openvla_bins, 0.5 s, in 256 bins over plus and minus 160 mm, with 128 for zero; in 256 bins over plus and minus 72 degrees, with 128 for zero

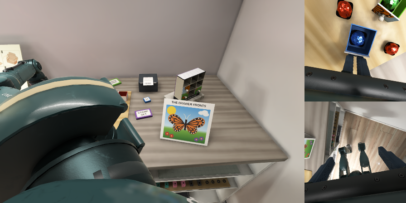R 370 96 124, 0 76 65, 55 54 -64, 110. L -502 23 680, 8 80 59, -68 48 -56, 10. Base. Head 57 40. Camera 504, 0 -76 -65

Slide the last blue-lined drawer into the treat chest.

128 128 128 128 128 128 255 153 75 71 128 108 110 0 128 128 128 128 128
